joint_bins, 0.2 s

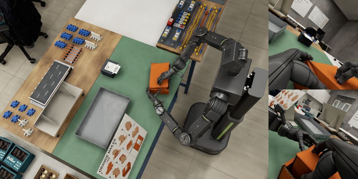R joints 63 34 -88 113 32 -44 63, 463 44 105, 1 33 -95, 80 57 21, 61, tips 13 5 105, 18 76 105, 3 82 105, -11 78 102, -23 74 92. L joints 18 43 -45 93 -25 12 151, 523 102 78, 12 -98 -17, -99 -12 0, 81, tips 19 6 104, 18 -89 104, 3 -89 105, -11 -90 102, -24 -88 86. Torso joints 783. Base. Camera 213 857 1853, 23 -35 -91, -92 -39 -8

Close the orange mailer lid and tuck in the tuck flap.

136 124 123 123 149 121 122 151 128 128 128 128 128 128 128 127 128 128 128 128 128 128 128 128 128 128 128 128 128 128 254 128 128 128 128 128 128 128 128 128 128 128 128 128 128 128 129 128 128 128
